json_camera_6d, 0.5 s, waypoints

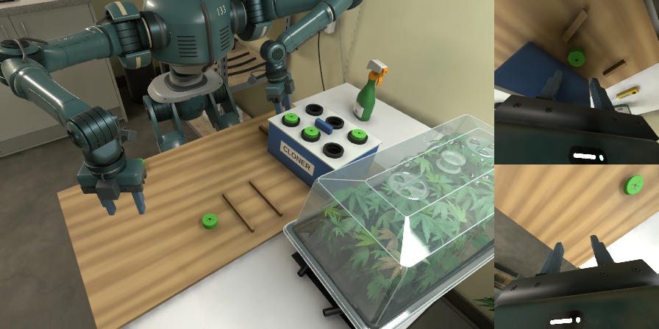R -257 93 653, -1 73 68, 100 -3 4, 52. L 127 -174 1034, 25 77 58, 45 -63 64, 54. Base. Camera 681, 1 -73 -68
{"right": {"position": [-0.257, 0.093, 0.653], "rotation": [-0.051, -0.684, 0.728, 0.999, -0.030, 0.041], "gripper": 0.052}, "left": {"position": [0.127, -0.174, 1.034], "rotation": [-0.861, -0.103, 0.498, 0.446, -0.625, 0.641], "gripper": 0.054}, "base": [0.000, 0.000, 0.000]}

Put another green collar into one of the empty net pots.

{"right": {"position": [-0.257, 0.092, 0.653], "rotation": [-0.050, -0.684, 0.728, 0.999, -0.031, 0.041], "gripper": 0.052}, "left": {"position": [0.120, -0.128, 1.075], "rotation": [-0.862, -0.102, 0.497, 0.444, -0.625, 0.642], "gripper": 0.054}, "base": [0.000, 0.000, 0.000]}
